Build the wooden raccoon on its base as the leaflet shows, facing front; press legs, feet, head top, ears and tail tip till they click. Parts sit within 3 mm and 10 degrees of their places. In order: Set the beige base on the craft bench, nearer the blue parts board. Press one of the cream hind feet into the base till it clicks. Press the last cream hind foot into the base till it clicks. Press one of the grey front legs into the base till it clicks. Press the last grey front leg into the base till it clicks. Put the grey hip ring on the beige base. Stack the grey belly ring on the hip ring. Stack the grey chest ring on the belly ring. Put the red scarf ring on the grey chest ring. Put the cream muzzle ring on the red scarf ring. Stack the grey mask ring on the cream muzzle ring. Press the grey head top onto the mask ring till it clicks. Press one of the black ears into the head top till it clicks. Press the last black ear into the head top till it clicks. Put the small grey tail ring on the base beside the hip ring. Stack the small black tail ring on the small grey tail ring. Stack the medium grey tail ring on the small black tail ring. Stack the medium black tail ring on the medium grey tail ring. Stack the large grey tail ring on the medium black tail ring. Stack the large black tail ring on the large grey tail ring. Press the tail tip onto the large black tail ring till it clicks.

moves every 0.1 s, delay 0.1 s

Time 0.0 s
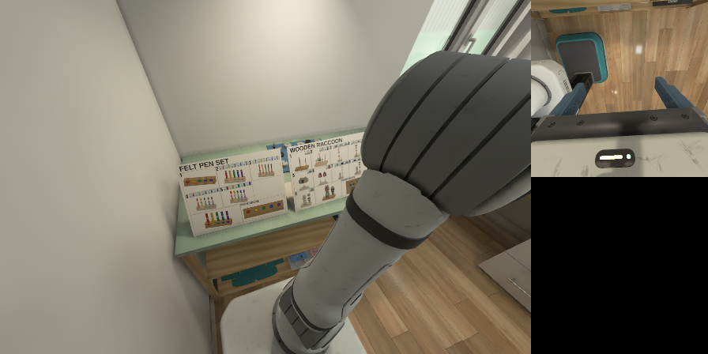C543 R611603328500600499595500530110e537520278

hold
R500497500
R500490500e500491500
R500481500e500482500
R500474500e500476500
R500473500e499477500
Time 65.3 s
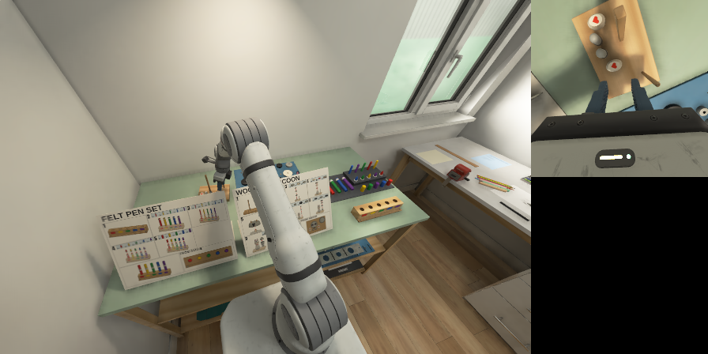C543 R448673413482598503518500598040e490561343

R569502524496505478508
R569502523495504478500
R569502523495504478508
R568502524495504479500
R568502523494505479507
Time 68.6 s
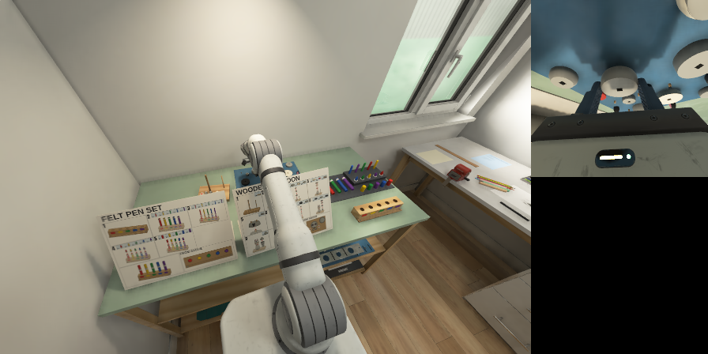C543 R509681433546588487526500597056e503586362

R455470491500470500500
R450475489500466500500
R449477489500465500500
R448478489500465500500
R448478490500465500500
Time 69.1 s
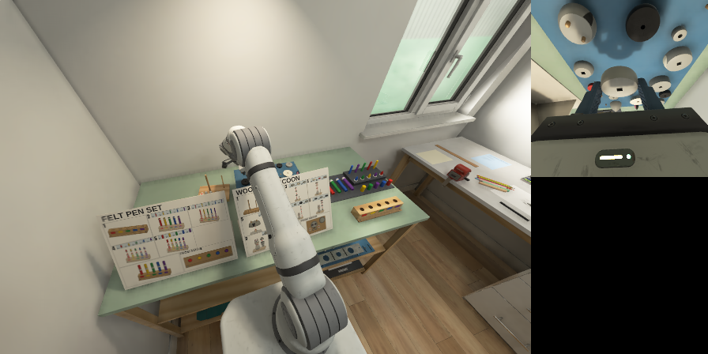C543 R483667429545588515467501594056e490567348

R448479490500465501500
R449478490500464501500
R449478490500464500500
R448478489500465500500
R447479489500465500500
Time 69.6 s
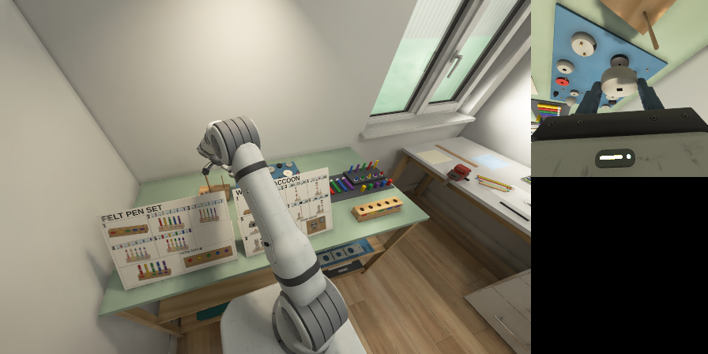C543 R460657424530588537422501562056e485558337

R448478490500464500500
R449479490499464500500
R449479490499465501500
R451484490500467501500
R465498493500476501500
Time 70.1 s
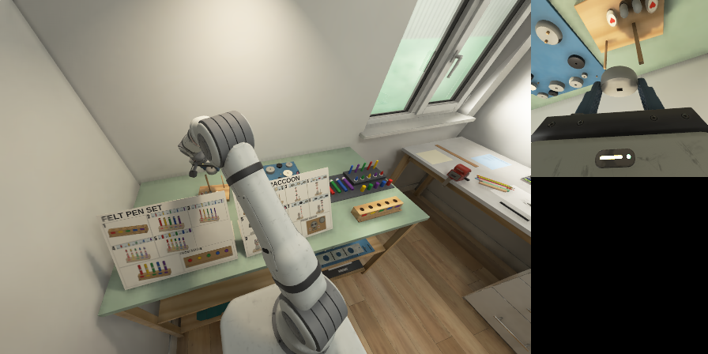C543 R434647419504588547400501506056e482551328

R481512496500486500500
R493514500
R498506500
hold
hold
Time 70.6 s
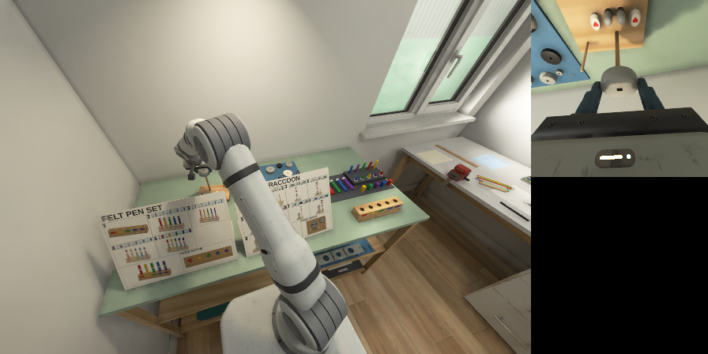C543 R426650418496588547401501488056e480552328

hold
R501500500
hold
R502500500
hold
hold
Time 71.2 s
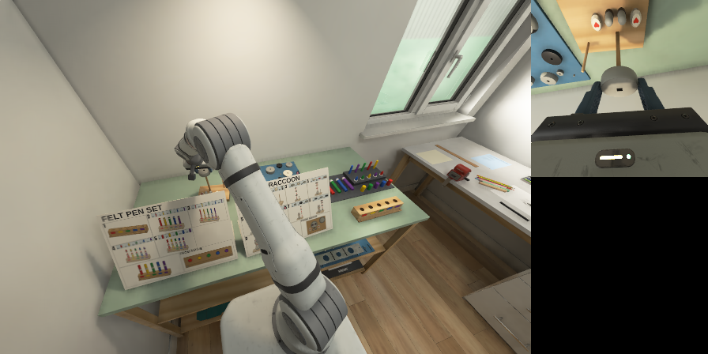C543 R427650418496588547401502489056e480552328

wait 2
R500502500
R499504501
R499506501500500501500
R500506501
R501506500
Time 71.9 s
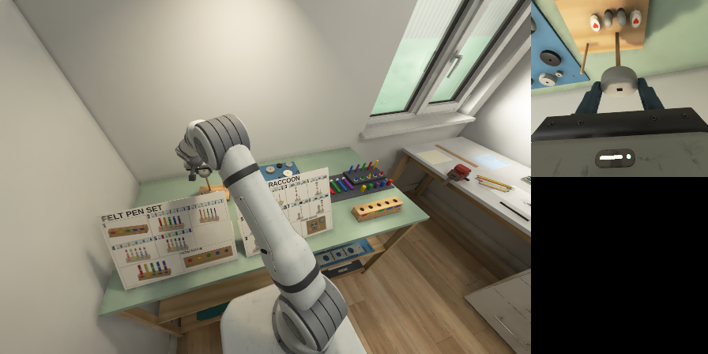C543 R427652418495588547401501489056e480553328

R500505500
hold
hold
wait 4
R499499500
hold
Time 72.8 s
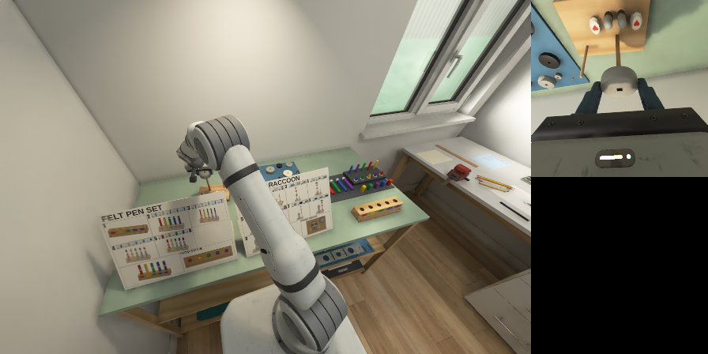C543 R427654418495588547401501489056e479554329

hold
R499507500
R499517500
R500530500
R500538500
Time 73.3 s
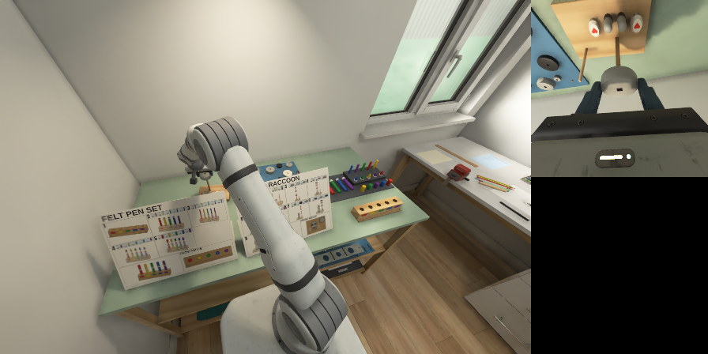C543 R426658418495588547401501489056e478555330

R500541501500501500500
R500541501
R500538501
R500534501
R500525501
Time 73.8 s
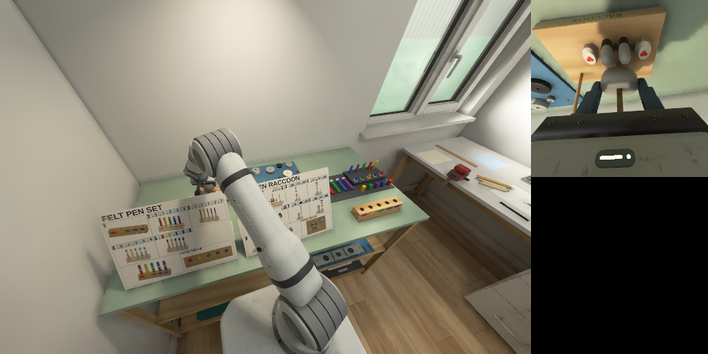C543 R426679418496588547401501489056e473566336

R500516501500500500510
R500508501500500500509
hold
hold
hold
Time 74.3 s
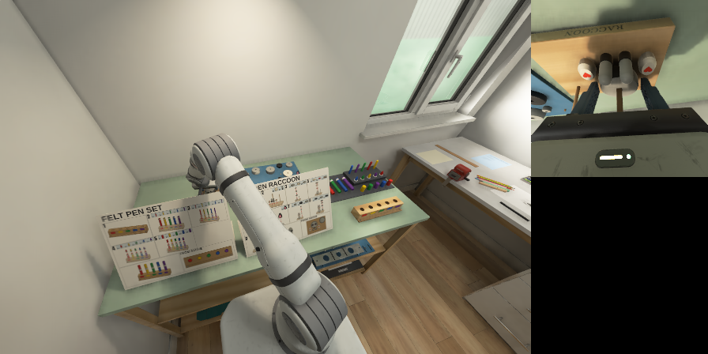C543 R426683418496588547401501489065e472569338

hold
hold
R500488499
R500475499
R500458500
R501449500
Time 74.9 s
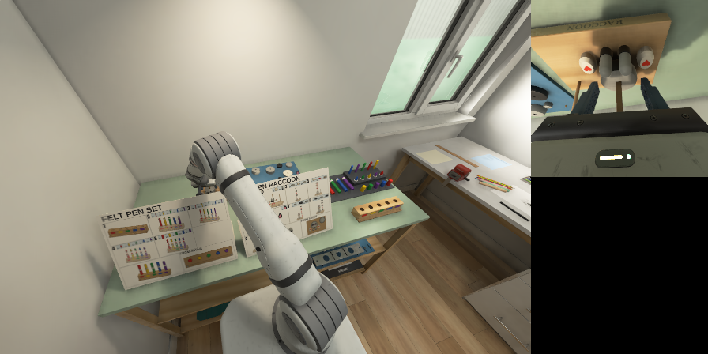C543 R426677418496588547401501489065e474564335

R501442501
R504444502
R517459512500501500500
R532479523500502500500
R546502533499503500500
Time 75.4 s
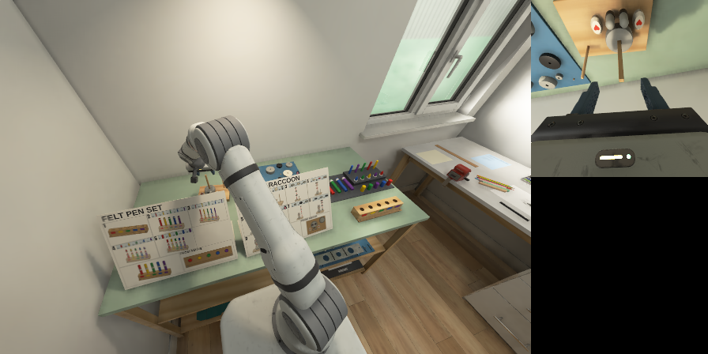C543 R431653422496588547400501490065e482553331

R551515537500504500500
R554523538500504500500
R554524538500504500500
R555523539500504500500
R554523539501504500500
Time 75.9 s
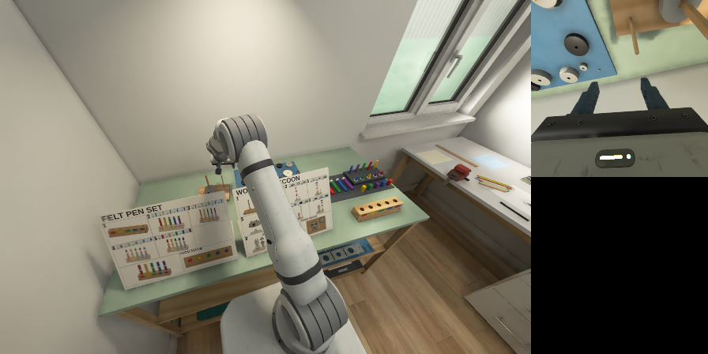C543 R454660437499589546400501496065e490558341

R554523538501504500500
R553523538500504500500
R551524536500504499500
R546525532500504499500
R531526521
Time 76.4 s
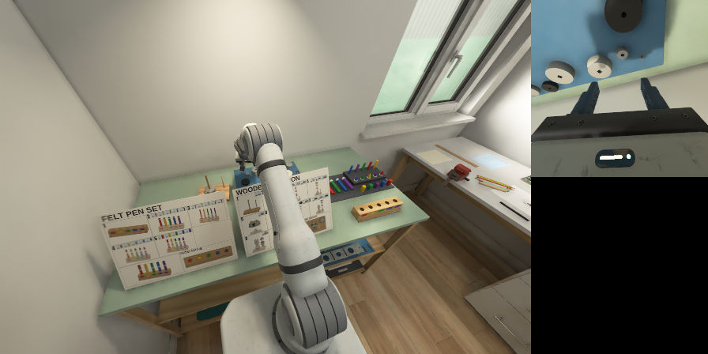C543 R483673458503589546400501503065e503573356

R516524511
R505516504
R501506501
hold
hold
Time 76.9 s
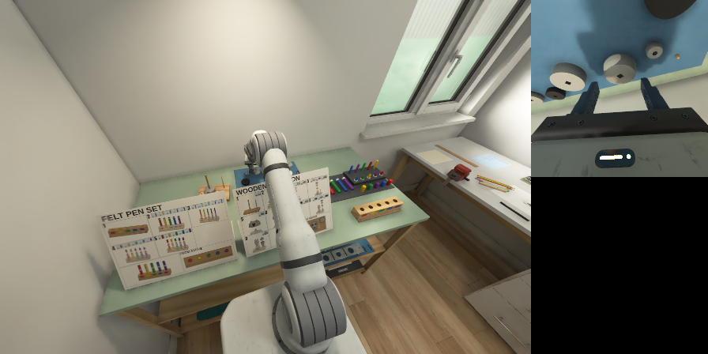C543 R489681462503589546400501505065e505578360

hold
R498507500500501500500
R498514500500502500500
R498519499
R499516500
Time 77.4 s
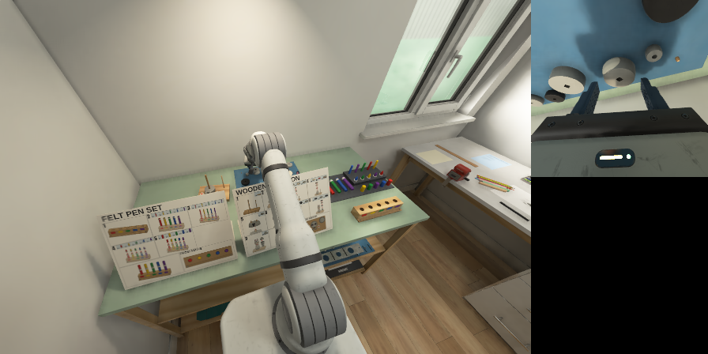C543 R489685462504589546400501507065e504581361

R500510499
hold
R500500500
R500499500501500501480
hold
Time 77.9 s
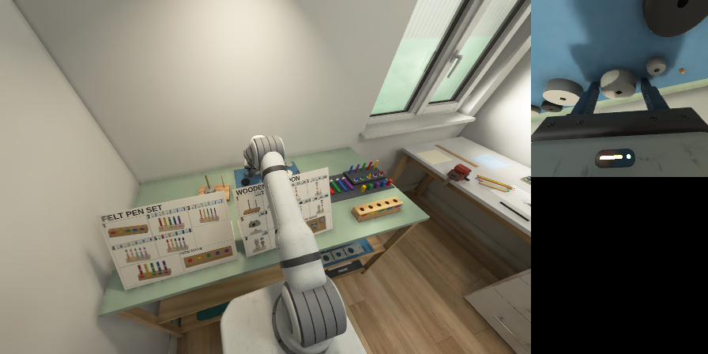C543 R488688462504589546400501507065e504583361

R501499500500500500500
hold
R500500500
hold
hold
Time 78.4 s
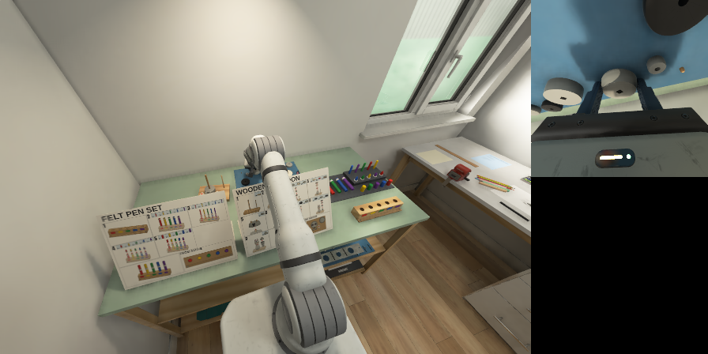C543 R488688462504588547400501507053e504583361

hold
R500500500500500500490
R500498500
R499489499
R497477497500501500500
R484467488500504500500
R470464478500507500500
R456466469500509500500
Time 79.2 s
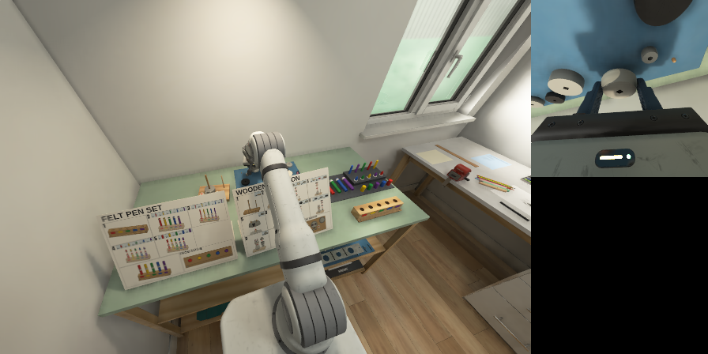C543 R484679459505588547400501510053e501574356

R451469464500510500500
R449471462500511500500
R449471462500511500500
R448471462499511500500
R448471462499511500500
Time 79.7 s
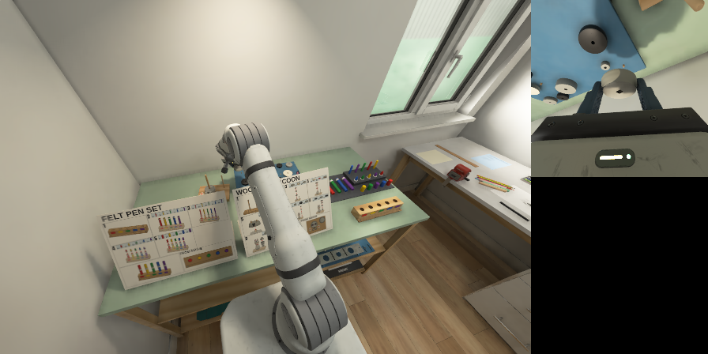C543 R463665444513588546403500526053e490565346

R448470462500512500500
R449471462500511500500
R449472463500511500500
R453477466500510500500
R466494475500507500500
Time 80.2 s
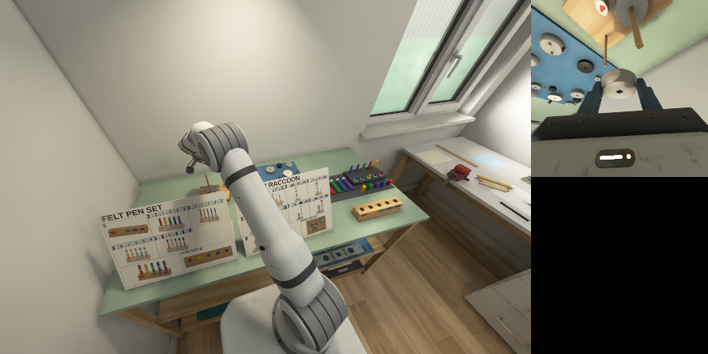C543 R437651425521588543410500544053e477560334

R481510486500504501500
R494514496
hold
hold
hold
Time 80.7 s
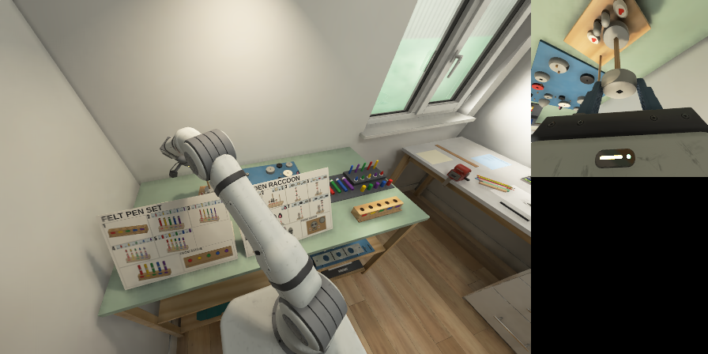C543 R427652419524588541414500550053e471563331

R500501500501500499500
R500503500502500498500
R500505500504499498500
R501505501
R501505500502500499500
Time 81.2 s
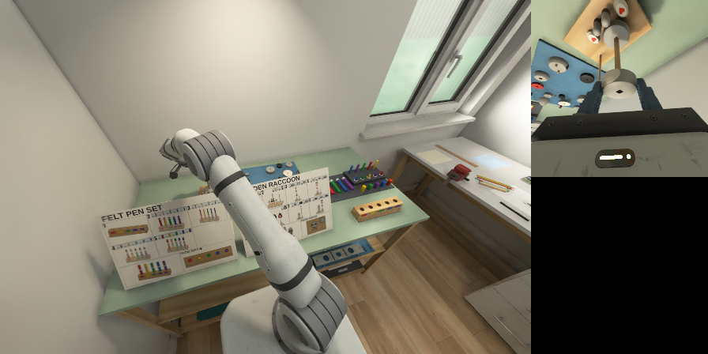C543 R427653419525586544413500550053e470564331

R501506500
R500505500
hold
hold
R501510501
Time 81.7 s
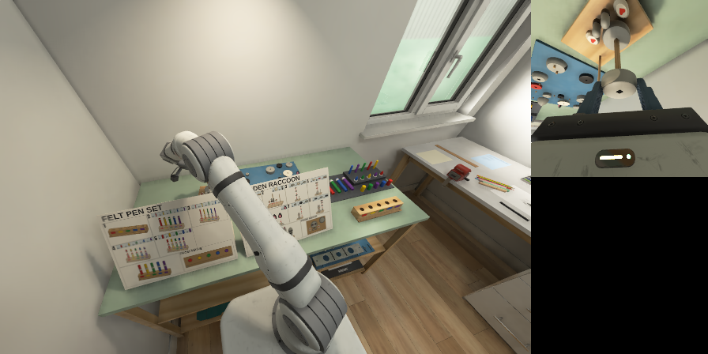C543 R427655419526585545413500550053e469564331

R501521501
R501535501
R500539501
R500541501
R501539501
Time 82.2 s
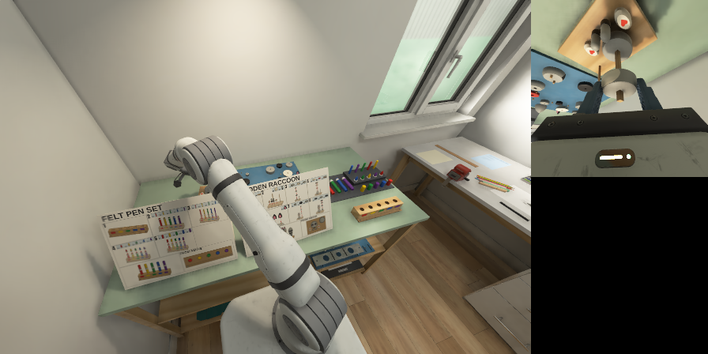C543 R427665419526585545413500550053e467569334

R501530501
R501519501501500500510
R501509501501500500509
hold
R500502501
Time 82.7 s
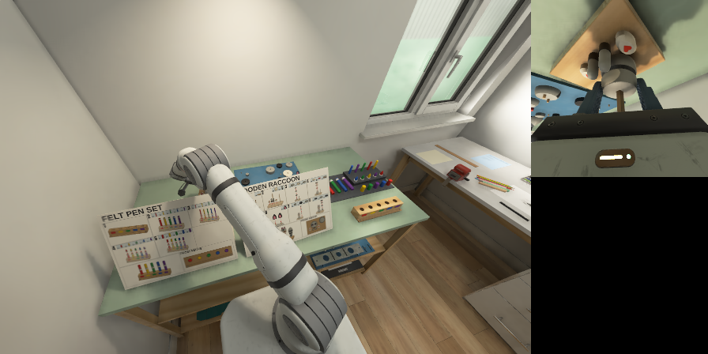C543 R428678419525585546413499550061e465576336

hold
hold
hold
R500489500
R500477499
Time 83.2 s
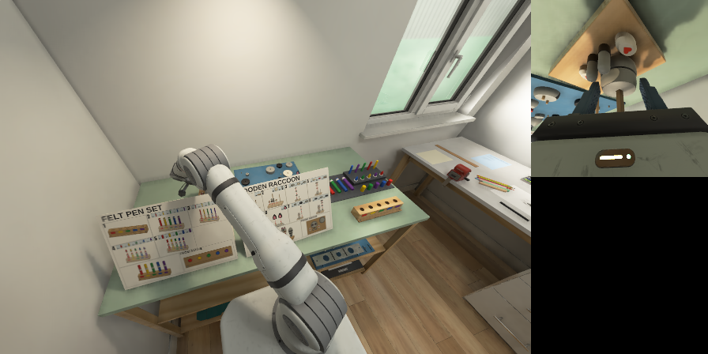C543 R428678419526585546413500550062e465575336

R500460499
R501450499499500500500
R505445500498502501500
R514451499497506502500
R531473497493513504500
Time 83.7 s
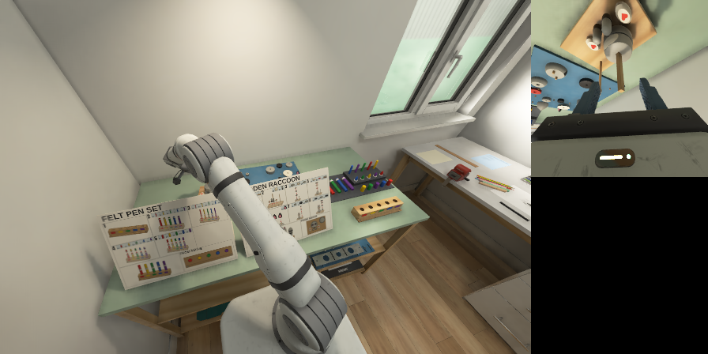C543 R429657419525586544414499551062e469566332

R547497495490519507497
R558515495488523510500
R561520495488524511500
R561522494488525512500
R561523494490525513500
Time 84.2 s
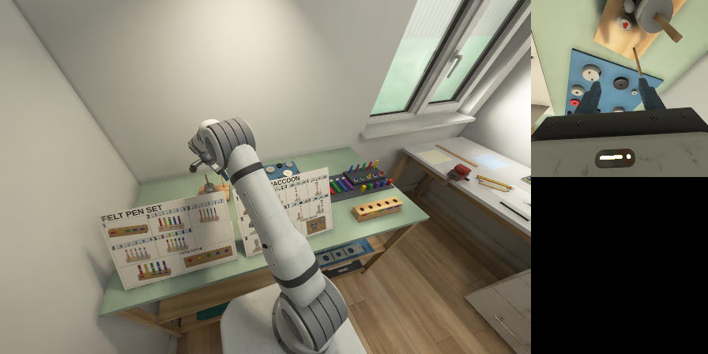C543 R457659416522596517440500580059e486557337

R561523494491525514500
R560522494492524514500
R559521495494524514500
R559522495495523514497
R556523495497522514500
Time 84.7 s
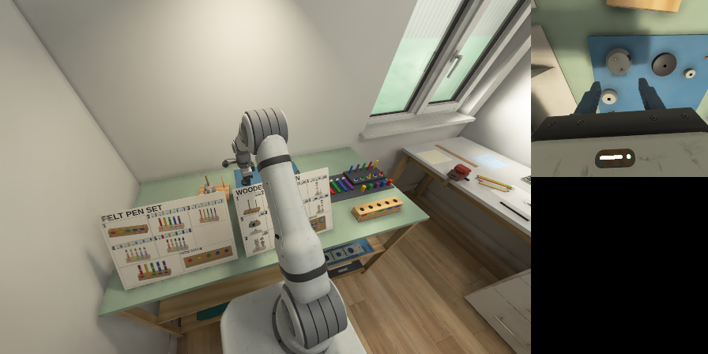C543 R484670413503600501475500597059e502554342

R549525495498520513500
R532526497499513509500
R517524498500506504500
R505516500500502501500
R501506500
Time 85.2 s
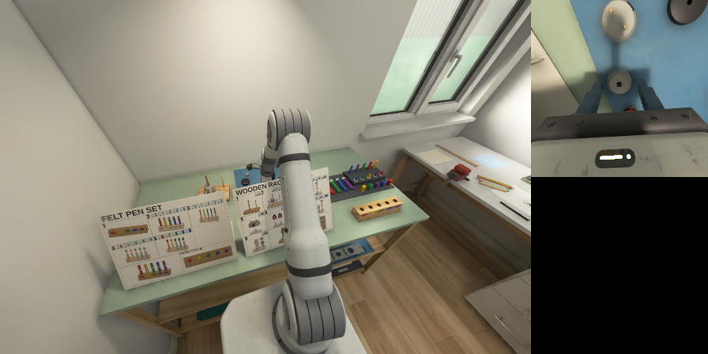C543 R501683411487599499499501600056e517557348

hold
hold
hold
R500506499500501500500
R501512499500503500500
R501516498
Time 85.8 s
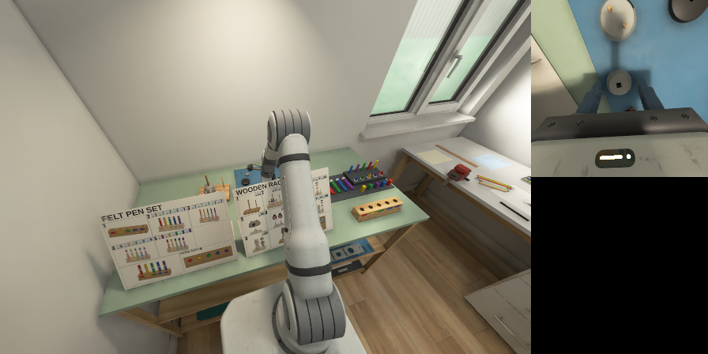C543 R501684411487599499500501600056e516558349

R501514499
R500509499
R500504500
hold
R500499500500500500479
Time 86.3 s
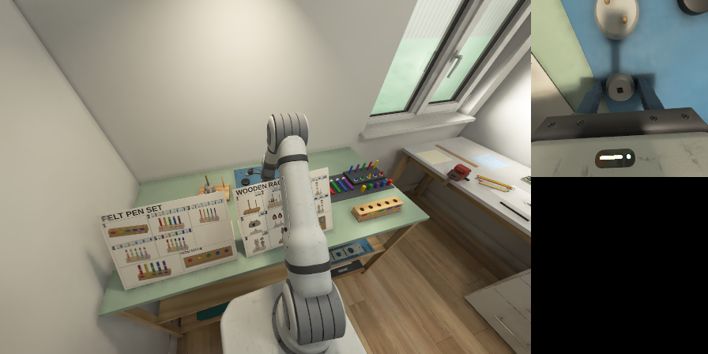C543 R501689410487599499501501600056e516560351

hold
R500500500
hold
hold
hold
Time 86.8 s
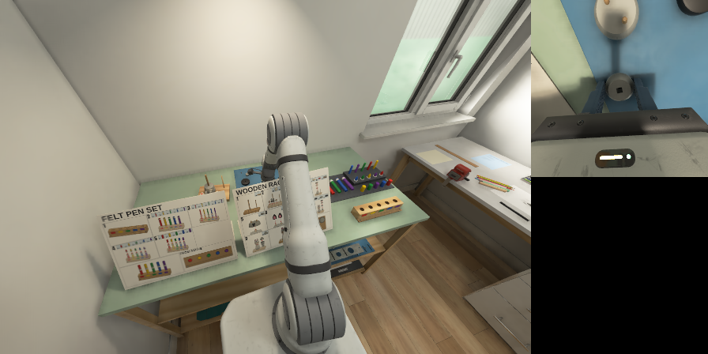C543 R501689411487599499501501600044e516560351

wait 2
R500489500
R496477500
R481466502
R462464503
R446466504
R439469504
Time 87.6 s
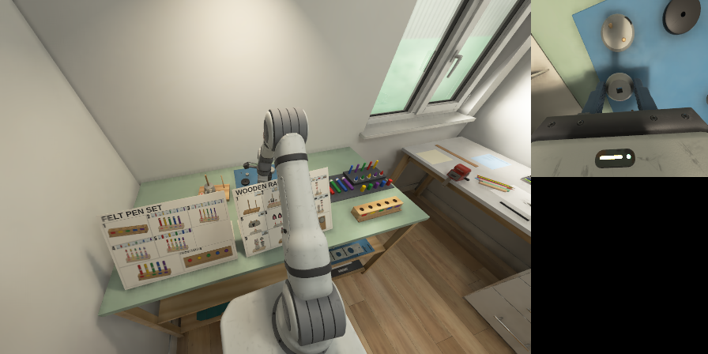C543 R494678411487599500502500600044e513555346

R436470505
R435470505500499501500
R435471505
R436471505
R436471505
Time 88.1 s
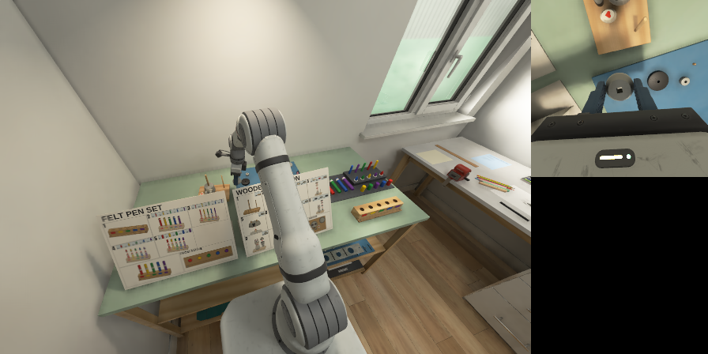C543 R460661414487599500501500600044e496555341

R436471505
R437472505500499501500
R441478504
R458494503
R477510502
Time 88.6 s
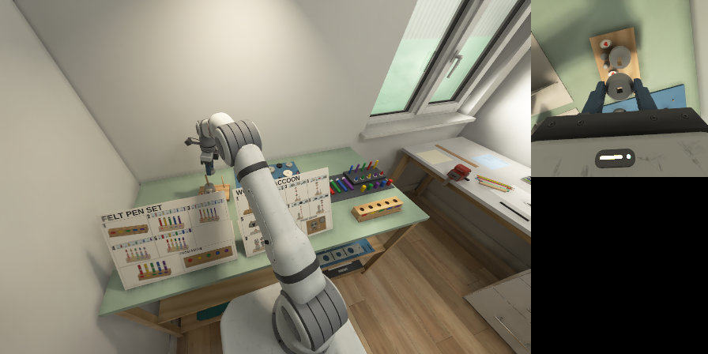C543 R429648417487599499500501600044e482565342

R493513501
hold
hold
R500500500
hold
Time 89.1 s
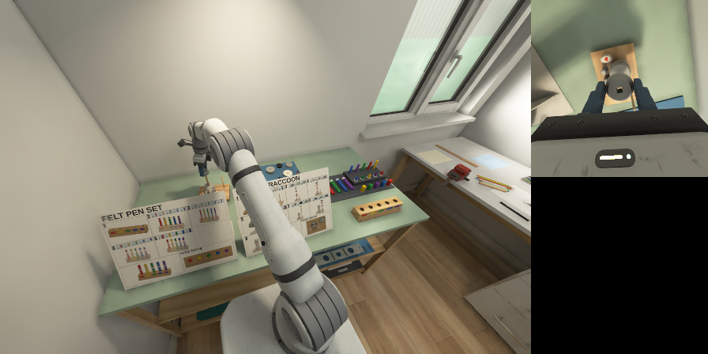C543 R426652418486599500500500600044e481567343

R500500500
R501501499
R501503500
R501505500
R501506500
